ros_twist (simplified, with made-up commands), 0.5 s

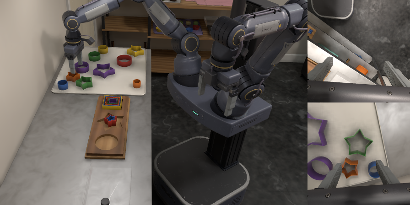R 551 -384 102, 0 0 -100, 70 71 0, 73. L 372 327 291, 0 0 -100, 0 100 0, 110. Base. Camera 953 841 833, -46 -66 -60, -84 54 4

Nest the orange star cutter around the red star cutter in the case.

right_twist: {linear: {x: -0.001, y: -0.098, z: -0.080}, angular: {x: -0.01, y: -0.01, z: -0.13}}
right_gripper: {position: 0.073}
left_twist: {linear: {x: 0.000, y: -0.001, z: 0.000}, angular: {x: 0.00, y: 0.00, z: 0.00}}
left_gripper: {position: 0.110}
cmd_vel: {linear: {x: 0.000, y: 0.000}, angular: {z: 0.000}}
